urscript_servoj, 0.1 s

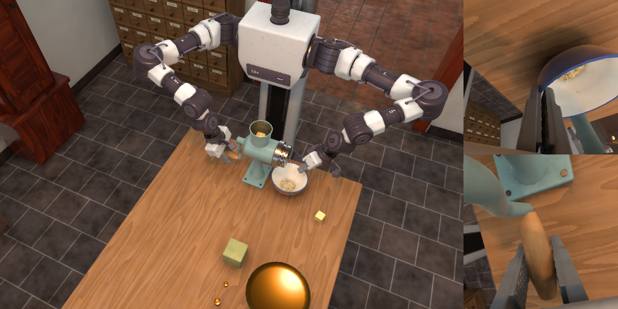R joints 98 26 -108 111 -54 13 88, 426 -26 37, -17 34 -93, 98 0 -18, 28. L joints 109 73 -124 132 -48 5 -156, 377 236 45, 9 -48 -87, 83 -44 33, 3. Torso joints 647. Camera 1195 344 1149, -56 -26 -79, -42 91 -1
servoj([1.7082, 0.4507, -1.8907, 1.9376, -0.9482, 0.2189, 1.5410]) # right
rq_move(187) # right
servoj([1.9080, 1.2678, -2.1627, 2.2959, -0.8340, 0.0921, -2.7146]) # left
rq_move(247) # left
set_torso([0.647])

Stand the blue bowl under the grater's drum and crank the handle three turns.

servoj([1.7452, 0.4778, -1.8720, 2.1878, -0.9363, 0.1192, 1.7346]) # right
rq_move(255) # right
servoj([1.9068, 1.2702, -2.1632, 2.2979, -0.8321, 0.0873, -2.7171]) # left
rq_move(254) # left
